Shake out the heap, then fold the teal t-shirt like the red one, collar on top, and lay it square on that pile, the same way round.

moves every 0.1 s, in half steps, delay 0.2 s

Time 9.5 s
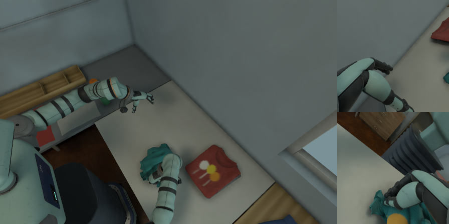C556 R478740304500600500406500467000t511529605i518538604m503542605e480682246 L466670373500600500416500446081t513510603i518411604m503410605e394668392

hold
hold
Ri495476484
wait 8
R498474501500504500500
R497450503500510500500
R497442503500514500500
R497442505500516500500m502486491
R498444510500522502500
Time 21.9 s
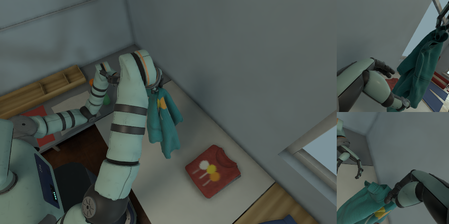C556 R487612347500600500527500596000t508543601i516527598m502550609e465604263 L464651370531529410406499467061t513497605i518423606m504424605e388697380

R497506497500486500500 L525490492
hold
hold
hold
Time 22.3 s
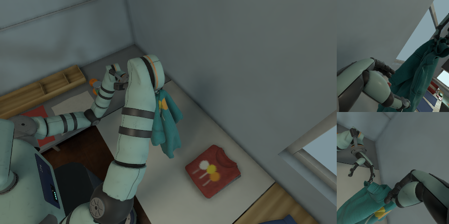C556 R487614347500600500516500599000t508543601i516527598m502550609e466607264 L471649368529521407405500470061t513497605i518423606m504424605e393696376

hold
hold
R500496498
L498496500
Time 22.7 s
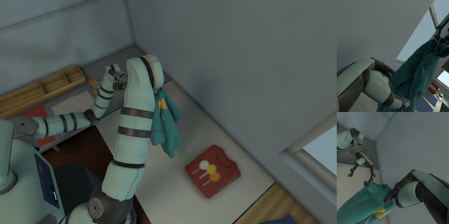C556 R487614347500600500517500599000t508543601i516527598m502550609e466607264 L470649368530521407405500470061t513497605i518423606m504424605e393696376

L498496500
hold
L499496498498500500500
R499498496
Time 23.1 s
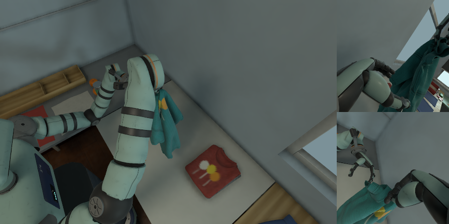C556 R487614347500600500517500599000t508543601i516527598m502550609e466606264 L471649368530521407405500470061t513497605i518423606m504424605e393696376

hold
hold
hold
hold
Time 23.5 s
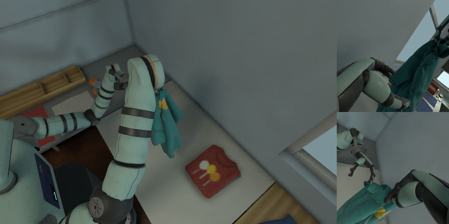C556 R487614347500600500517500599000t508543601i516527598m502550609e466607264 L471649368530520407405500470061t513497605i518423606m504424605e393696376

hold
hold
hold
hold
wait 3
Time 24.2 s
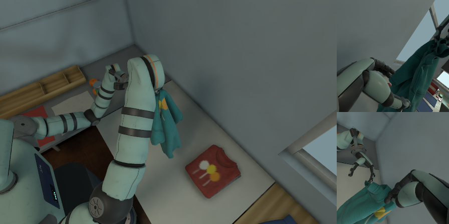C556 R487614347500600500517500599000t508543601i516527598m502550609e466607264 L471649368530520407405500470061t513497605i518423606m504424605e393696376

hold
L504496484t500496500i500504500m500505500
L511496472500498500500
L514494466500496500500t500496500i500504500m500505500
L512494466t500496500i500504500m500504500
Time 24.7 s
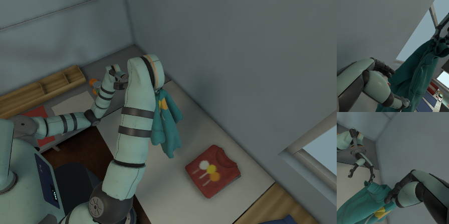C556 R487614347500600500517500599000t508543601i516527598m502550609e466607264 L472649366530520407405500469056t513495605i518426606m504427605e394697375

L512494466500498500500t500496500i500504500m500503500
L512496466500496500500i500501500m500501500
L510498467t501485498i500509499m500506499e501502496
L510500467t500497500i500502500m500502500e498502500
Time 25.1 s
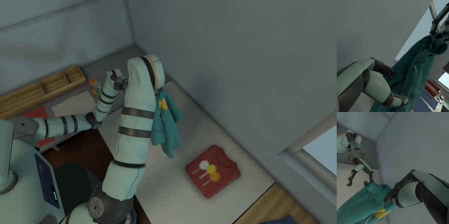C556 R487614347500600500517500599000t508543601i516527598m502550609e466607264 L475649359533520408406500467048t513491605i518430606m504431605e396698371

L510500467500498500500t499502500m499500500e498502500
L508500465i500497500m500498500e497502503
L508502467e501502496
L509502471500498498500
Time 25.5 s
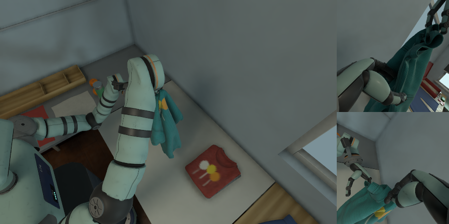C556 R487614347500600500517500599000t508543601i516527598m502550609e466607264 L478649352534520408406500466042t513487605i518433606m503432605e396698371

L505498481
L500496492500500500500
L499496498
hold
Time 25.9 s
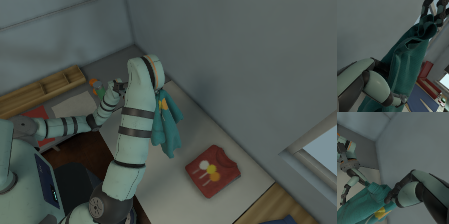C556 R488614347500600500517500599000t508543601i516527598m502550609e466607264 L480650347534520408406500465045t512490605i518432605m504432605e396699370

hold
hold
hold
hold
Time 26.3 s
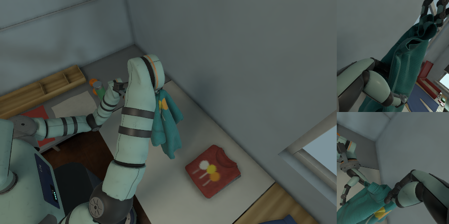C556 R488614347500600500517500599000t508543601i516527598m502550609e466607264 L480650347534520408406500465045t512490605i518432605m504432605e396699370

hold
hold
hold
hold
hold
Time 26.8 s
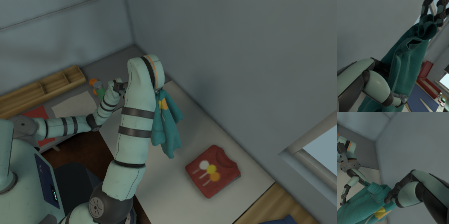C556 R488614347500600500517500599000t508543601i516527598m502550609e466607264 L480650347534520408406500465045t512490605i518432605m504432605e396699370

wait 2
Lt500498500i500501500m500501500
Lt500494500i500505500m500505500
hold
Lt500495500i500505500m500504500
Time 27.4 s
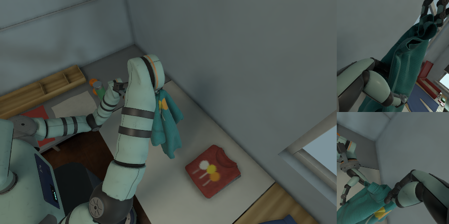C556 R488614347500600500517500599000t508543601i516527598m502550609e466607264 L480650347534520408406500465044t512489605i518432605m504432605e396699370

Lt500496500i500505500m500504500
Lt500496500i500505500m500504500
Lt500496500i500505500m500504500
Lt500496500i500505500m500504500
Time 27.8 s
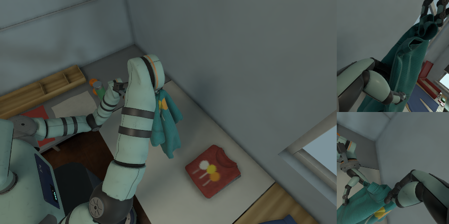C556 R488614347500600500517500599000t508543601i516527598m502550609e466607264 L480650347534520408406500465032t512483605i518439605m504438605e396699370

Lt500495500i500505500m500504500
Lt500495500i500505500m500504500
Lt500495500i500505500m500504500
Lt500495500i500505500m500504500
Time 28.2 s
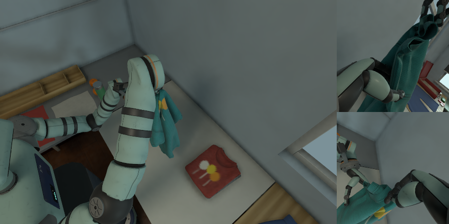C556 R487614347500600500517500599000t508543601i516527598m502550609e466607264 L480650347534520408406500465022t513478605i518445605m504443605e396699370

Lt500495500i500505500m500504500
Lt500495500i500505500m500504500
Lt500495500i500506500m500504500
Lt500495500i500506500m500504500
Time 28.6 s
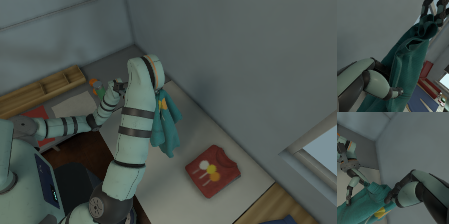C556 R488614347500600500517500599000t508543601i516527598m502550609e466607264 L480650347534520408406500465011t513472605i518451606m504448605e396699370

Lt500495499i500506499m500504500
Lt500494499i500506498m500504500
Lt500494500i500506498m500505500
Lm500505500
